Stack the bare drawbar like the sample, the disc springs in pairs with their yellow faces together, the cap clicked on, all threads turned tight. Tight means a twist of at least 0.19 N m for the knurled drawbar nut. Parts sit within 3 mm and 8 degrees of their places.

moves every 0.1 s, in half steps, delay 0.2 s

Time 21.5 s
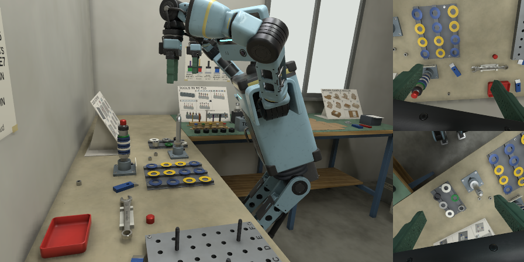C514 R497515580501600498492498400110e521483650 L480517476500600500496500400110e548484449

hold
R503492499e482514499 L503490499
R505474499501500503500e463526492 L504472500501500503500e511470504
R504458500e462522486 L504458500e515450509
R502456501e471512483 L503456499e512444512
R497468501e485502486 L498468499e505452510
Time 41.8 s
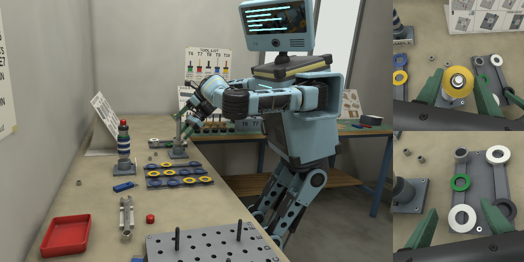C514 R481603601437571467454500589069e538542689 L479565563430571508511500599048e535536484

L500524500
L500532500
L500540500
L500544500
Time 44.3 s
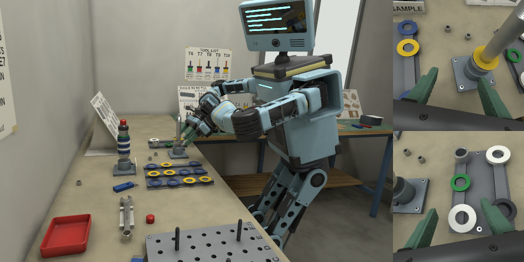C514 R481603601437571467454500589069e538542689 L492594548429570508511500599064e544551470

L531534437
L529534459
L517522480
hold
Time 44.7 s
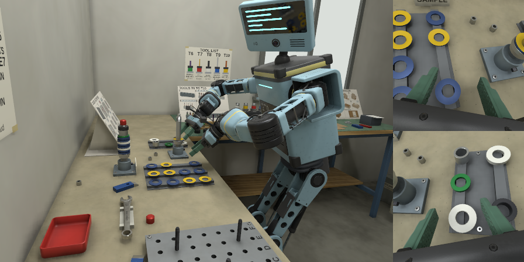C514 R481603601437571467454500589069e538542689 L497599533429570508511500599064e556552454

hold
hold
L499526502
L497550501
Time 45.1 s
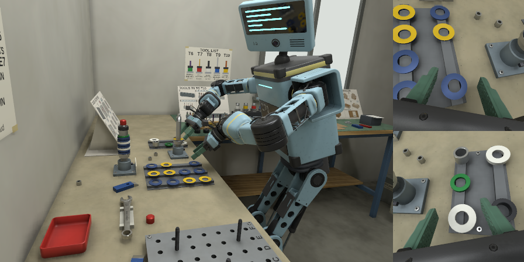C514 R481603601437571467454500589069e538542689 L499602530429570508510500599064e558553452

L498548499
L500532500
L503516499
hold
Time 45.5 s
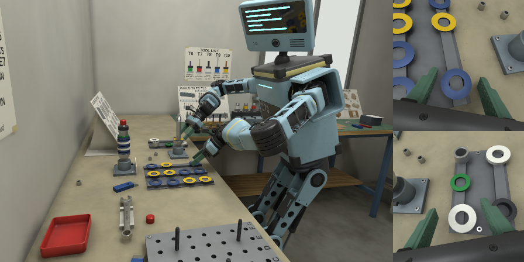C514 R481603601437571467454500589069e538542689 L499611530429570507510500599064e559557453

L500500500
L500500500498500499470
hold
hold
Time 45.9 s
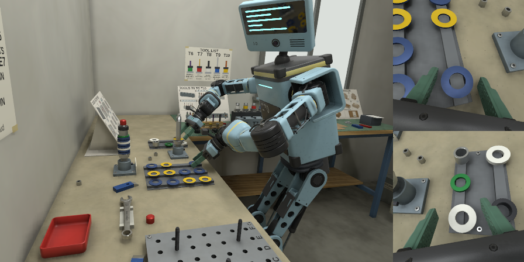C514 R481603601437571467454500589069e538542689 L499612530429570507510500599064e559558453

hold
hold
hold
L497480501
L496456502
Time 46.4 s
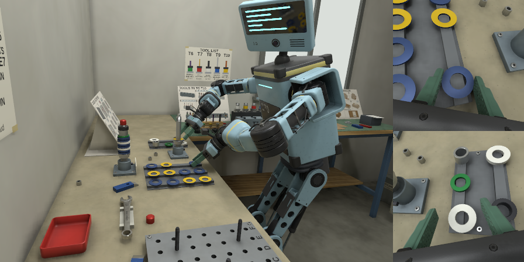C514 R481603601437571467454500589069e538542689 L499612530430571507510501599048e559558454

L495432509
L491418515
L485410526
L480410530
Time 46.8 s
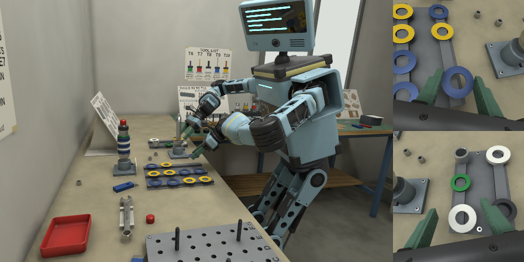C514 R481603601437571467454500589069e538542689 L498601531429571507511501599048e558554453

L478412533
L477412535502500501500e464450529
L477412535
L476414537
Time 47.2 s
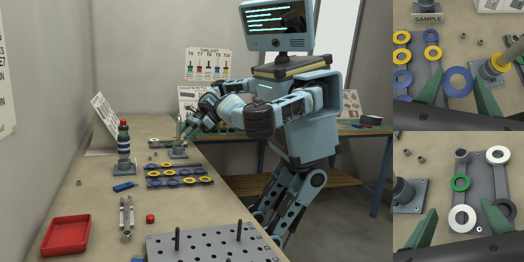C514 R481603601437571467454500589069e538542689 L494581538430571507511501599048e550545458

L473418545
L468428553
L459450564
L455472571
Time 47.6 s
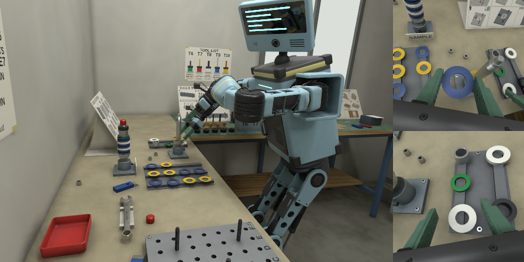C514 R481603601437571467454500589069e538542689 L489565545429570508511500599048e543534466

L461492565
L471504548
L485508526
hold
